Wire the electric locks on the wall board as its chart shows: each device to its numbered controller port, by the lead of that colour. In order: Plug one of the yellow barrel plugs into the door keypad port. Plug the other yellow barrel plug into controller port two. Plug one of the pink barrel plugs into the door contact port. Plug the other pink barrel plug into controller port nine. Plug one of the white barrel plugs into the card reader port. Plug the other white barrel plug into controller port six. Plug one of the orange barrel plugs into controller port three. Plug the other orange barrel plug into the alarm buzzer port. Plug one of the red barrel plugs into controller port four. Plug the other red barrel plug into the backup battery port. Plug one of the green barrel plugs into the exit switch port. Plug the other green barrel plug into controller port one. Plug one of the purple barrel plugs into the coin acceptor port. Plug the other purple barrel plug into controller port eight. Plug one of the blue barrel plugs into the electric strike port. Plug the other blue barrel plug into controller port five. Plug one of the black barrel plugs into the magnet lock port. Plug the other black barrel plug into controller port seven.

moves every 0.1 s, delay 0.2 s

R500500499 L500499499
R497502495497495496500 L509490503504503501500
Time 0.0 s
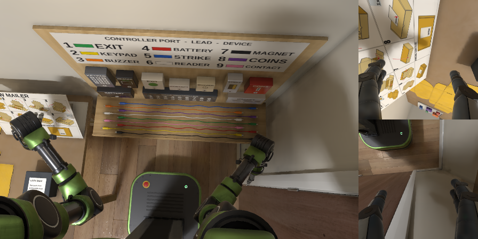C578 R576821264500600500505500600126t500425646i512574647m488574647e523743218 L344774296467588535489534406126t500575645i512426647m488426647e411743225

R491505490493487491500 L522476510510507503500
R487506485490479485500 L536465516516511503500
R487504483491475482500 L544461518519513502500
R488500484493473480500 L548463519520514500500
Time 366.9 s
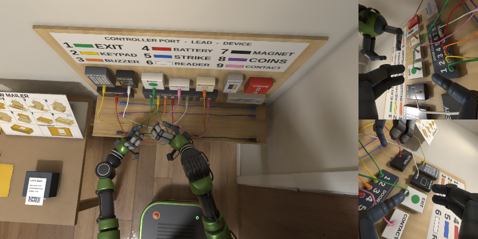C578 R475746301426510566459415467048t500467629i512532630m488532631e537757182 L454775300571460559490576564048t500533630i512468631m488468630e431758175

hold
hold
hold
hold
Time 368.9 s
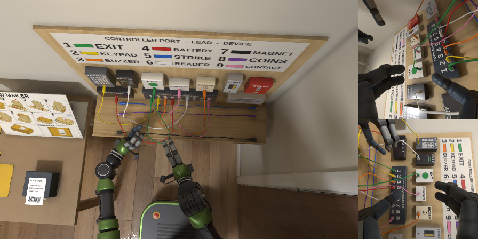C578 R486749281465502594496400501064t500459640i512540641m488540641e547757159 L454774300571460559490576564048t500533630i512468631m488468630e431758175

R539506486489534529500 L513481466492508490500
R541505490489534530500 L518474454488511487500
R543505493490534530500 L522472450485512486500
R544505496490534529500 L529474454481512486500
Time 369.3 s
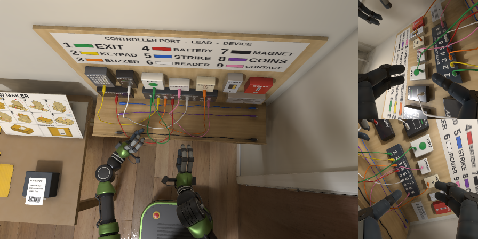C578 R500752276501510599532406509064t500459640i512540641m488540641e551756154 L457771294571459557499580560048t500533630i512468631m488468630e432758171

R545505498490534529500 L538478461478513485500
R545505498491534529500 L548485473474512486500
R545505498491534529500 L555491482473512487500
R546505498492535529500 L559495490472510490500
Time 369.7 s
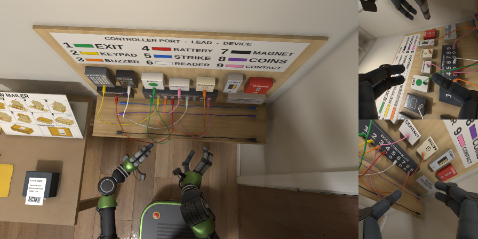C578 R516754274533528590564423501064t500459640i512540641m488540641e550756155 L467763279572459557520590539048t500533630i512468631m488468630e433756157

R546505498492535529500 L560497493472509491500
R547504499493535529500 L561498495471507493500
R548505499493535529500 L561498495471505495500
R548505500493535529500 L562498495472503497500
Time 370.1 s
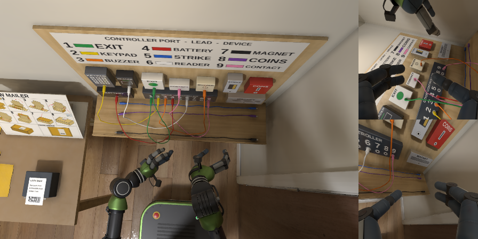C578 R533757274553554566583451473064t500459640i512540641m488540641e544757160 L490761276574471561536593501048t500533630i512468631m488468630e428756156

R549507501493535529500 L562498495473501498500
R549509503494534529500 L562500495473499498500
R549512505494535528500 L561504495473498499500
R549515508494535528500 L559512495474496501500
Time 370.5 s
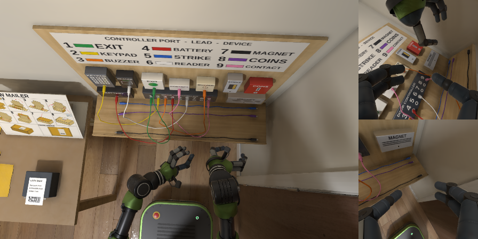C578 R548759274552574542580473447064t500459640i512540641m488540641e542758166 L508761275574486566539589475048t500533630i512468631m488468630e426757162

R549518511494535528500 L556519495475495502500
R548523516495535528500 L554526495476494503500
R547527520495535527500 L549528495478494503500
R543533526496535526500 L534521496485495502500
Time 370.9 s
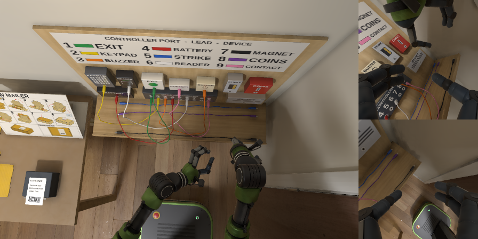C578 R564766277536592517558492419064t500459640i512540641m488540641e542757178 L528766274571507570541577451048t500533630i512468631m488468630e430758172

R538538531496533524500
R528541535498530520500
R518543539499525515500 L500500499
R507544542500519508500
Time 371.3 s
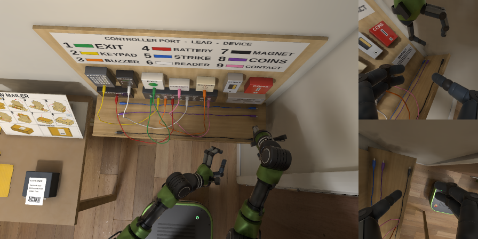C578 R578778286510600501523499403064t500459640i512540641m488540641e549755191 L539773273566520572542569442048t500533630i512468631m488468630e436757179

R499545544500514503500
R494545545501510500500
R492543542501508498500
R493530530
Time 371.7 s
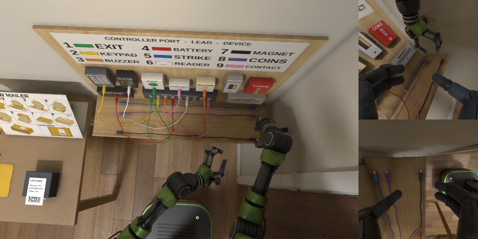C578 R581793300498600498500498400064t500459640i512540641m488540641e553751201 L539774273566520572542569441048t500533630i512468631m488468630e436757180

hold
L499499498
hold
hold
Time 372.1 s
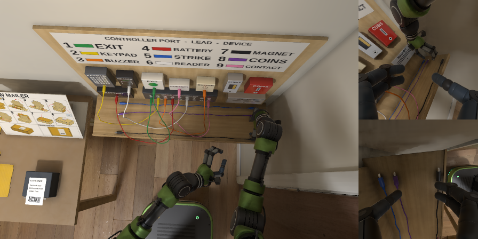C578 R579802310499600499494499400064t500459640i512540641m488540641e554747209 L539774273567520572542569441048t500533630i512468631m488468630e436757180

hold
hold
hold
R498499499 L498499499
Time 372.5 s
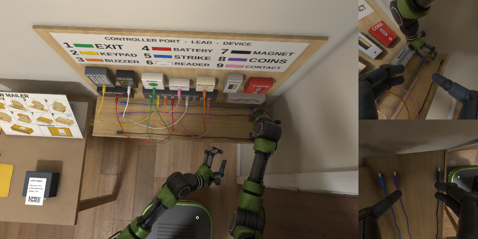C578 R579802310500600499495499400064t500459640i512540641m488540641e553747209 L539773273567520572542569441048t500533630i512468631m488468630e436757179

R498499499
hold
hold
R499505506501500500500t500497504i500503504m500503504
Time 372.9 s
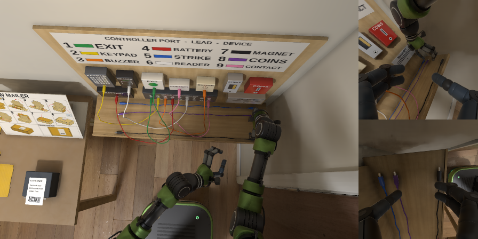C578 R579803310500600499495499400064t500459640i512540641m488540641e553747209 L538773273567520572542569441048t500533630i512468631m488468630e436757179

R499511512
R498515516
R498516516
R499513513
R499511510501500500500
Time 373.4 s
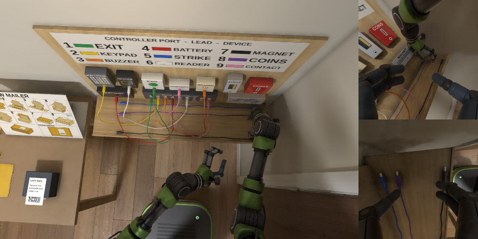C578 R578806314500600500495500400070t500456644i512543645m488543645e554745214 L538773273567520572542569441048t500533630i512468631m488468630e436757179

R500508506
R499508502
R499508501
R499508499t500501500i500499500m500499500
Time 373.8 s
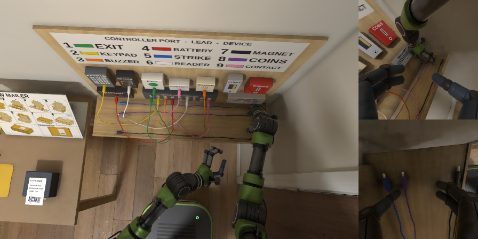C578 R578810317500600500495500400070t500456644i512543645m488543645e555743216 L538773273567520572542569441048t500533630i512468631m488468630e436757179

R499505496t500501499i500499499m500499499
R499503492t500501500i500499500m500499500
R499501489t500504500i500497500m500497500
R499501488t500508499i500495500m500494500
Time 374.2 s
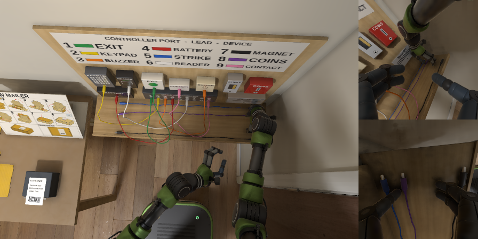C578 R578813317500600501495501400068t500457644i512541645m488542645e555743216 L538773273567520572542569441048t500533630i512468631m488468630e436757179

R499502488t500513498i500492499m500491499
R499502488t500512498i500493499m500492499
R499502488t500514496i500491498m500491498
R499501489t500509496i500494498m500494498
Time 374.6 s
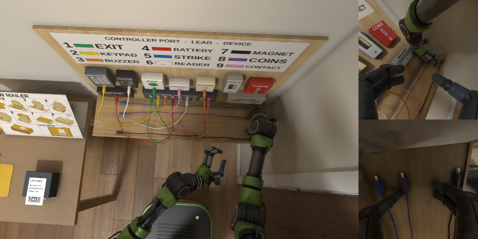C578 R578813314500600501495501400053t500464643i512535644m488535644e554745214 L538773273567520572542569441048t500533630i512468631m488468630e436757179

R499496492t500504497i500497498m500497498
R499490496t500497499i500503499m500503499
R499485499t500502498i500499498m500498498
R500483501t500506496i500495497m500495497
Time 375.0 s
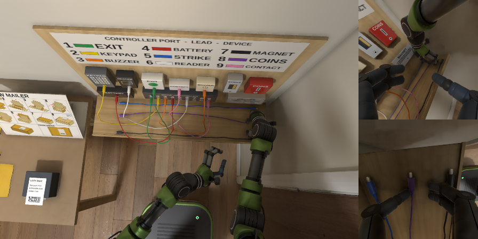C578 R578813311500600501495501400033t500477639i512526641m488526641e553747210 L538773273567520572542569441048t500533630i512468631m488468630e436757179

R500482502t500491491i500505491m500505491
R501481503t500495493i500502491m500502491
R502481503t500500495i500501493m500501493
R502482502i500494497m500494497
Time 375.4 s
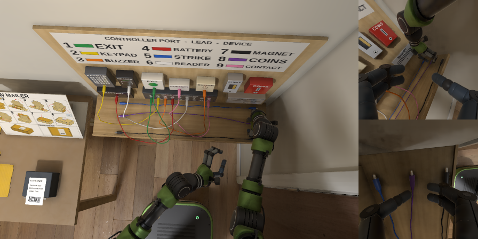C578 R578809311500600501495501400030t500477634i512525637m488525637e553747210 L538773273567520572542569441048t500533630i512468631m488468630e436757179

R502487501t500506497i500494498m500494498
Rt500510494i500490497m500490497
Rt500502500i500499500m500499500
R499498500t500505499i500496499m500496499
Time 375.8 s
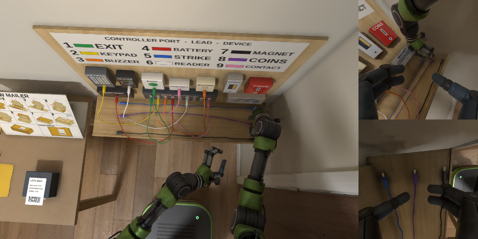C578 R579803312500600501495501400029t500477629i512523630m488523630e554746211 L538773273567520572542569441048t500533630i512468631m488468630e436757179

Rt500496504i500502502m500502502
Rt500496502
R500503500500502500500t500498502i500500501m500500501
R503511502500505500500
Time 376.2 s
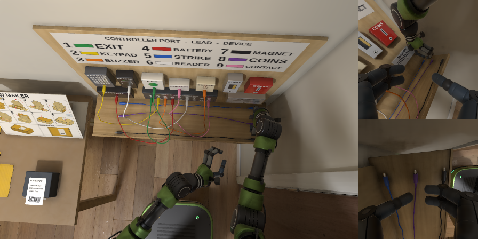C578 R579803312500600501495501400020t500482628i512519629m488519629e554746211 L538773273567520572542569441048t500533630i512468631m488468630e436757179

R504518504499507500500t500501500
R504521503499507500500
R502520502
R501517500
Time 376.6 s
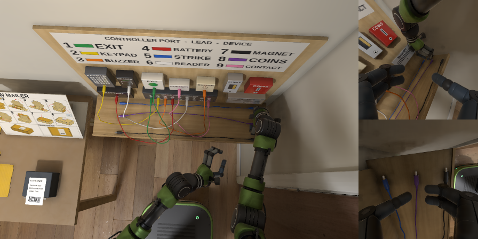C578 R580807314500600500489500401022t500480629i512519630m488519630e554745213 L538773273567520572542569441048t500533630i512468631m488468630e436757179

R500514500
R499513499
R499512499
R499512499
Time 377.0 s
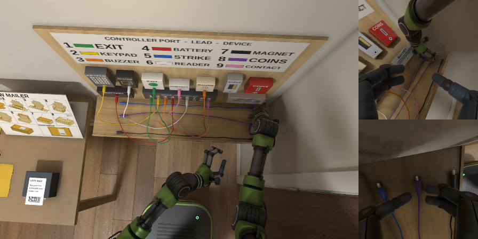C578 R581812314500600499487499401022t500480629i512519630m488519630e555745214 L538773273567520572542569441048t500533630i512468631m488468630e436757179

R499510499
hold
hold
Rt500499501
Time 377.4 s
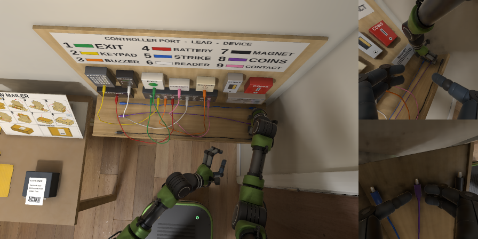C578 R581817314500600499487499401022t500480629i512519630m488519630e555744215 L538773273567520572542569441048t500533630i512468631m488468630e436757179

hold
R499501498t500504501i500495500m500495500 L499500500
hold
Ri500495500m500495500
Rt500505500i500495500m500495500
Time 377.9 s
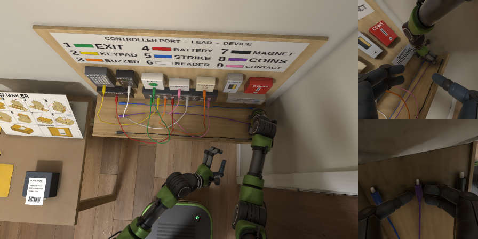C578 R581817315500600500487500401016t500483629i512516630m488516630e555744215 L538774273567520572542569441048t500533630i512468631m488468630e436757179

Rt500505500i500495500m500495500
Ri500495500m500495500
Rt500499500i500499500m500495500
Rt500501500m500500499
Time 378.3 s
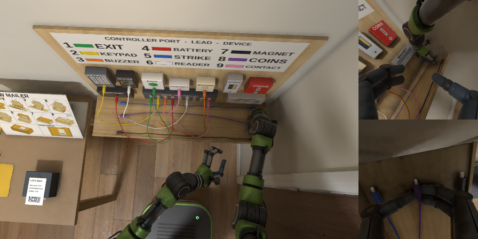C578 R581817314500600500487500401007t500487629i512512631m488511631e555744215 L538774273567520572542569441048t500533630i512468631m488468630e436757179

Rt500503499i500498499m500499499
Rt500504499
hold
Ri500497499m500498499
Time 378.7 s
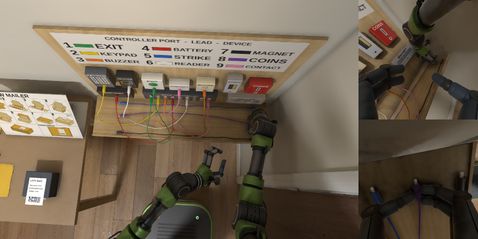C578 R581817314500600500487500401007t500487629i512511631m488510630e555744215 L538774273567520572542569441048t500533630i512468631m488468630e436757179

R499499497
R499495497
R499492497
R499488498500500499500
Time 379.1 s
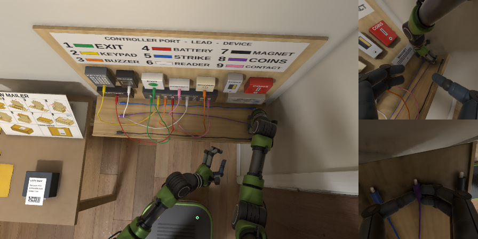C578 R581817314500600500487500401006t500488629i512511631m488510630e555744215 L538774273567520572542569441048t500533630i512468631m488468630e436757179

R500485496500499497500
R499480493500498495500
R500475489500496492500
R500470486500494489500
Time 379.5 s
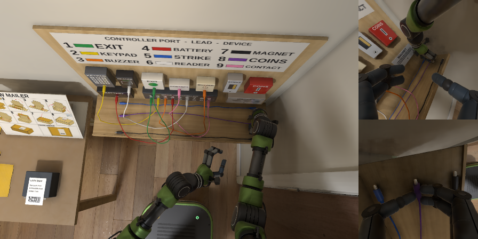C578 R581813313501600500487500401006t500488629i512511631m488510630e554745214 L538774273567520572542569441048t500533630i512468631m488468630e436757179

R500468484500493487500
R500468483499493486500
R500468483499493486500
R500468483499493486500
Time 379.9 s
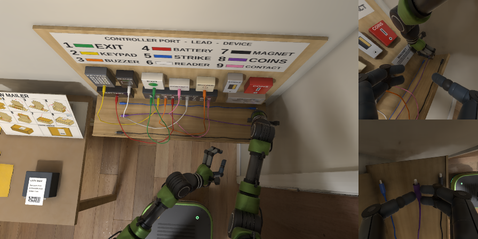C578 R581803309514599501494501400006t500488629i512511631m488510630e552748208 L538774273567520572542569441048t500533630i512468631m488468630e436757179

R500468483499493486500
R500468483499493486500
R499467483500494486500
R499464484500495486500
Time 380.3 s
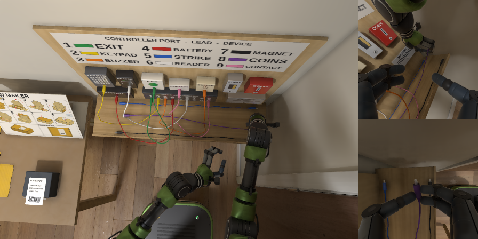C578 R582793304530595502502501400006t500488629i512511631m488510630e549751202 L538774273567520572542569441048t500533630i512468631m488468630e436757179

R499460486501496487500
R499455489503498487500
R499452490504499488500
R498450491505500488500
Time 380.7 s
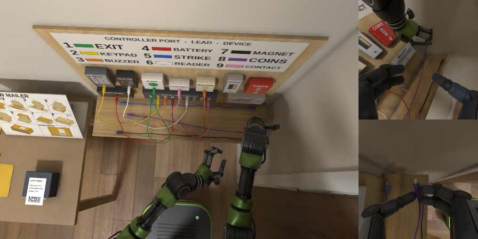C578 R582781299544590505509501400006t500488629i512511631m488510630e546753196 L538774273567520572542569441048t500533630i512468631m488468630e436757179

R498449491505501488500
R498449492505501488500
R498449492505501488500
R498449492505500488500
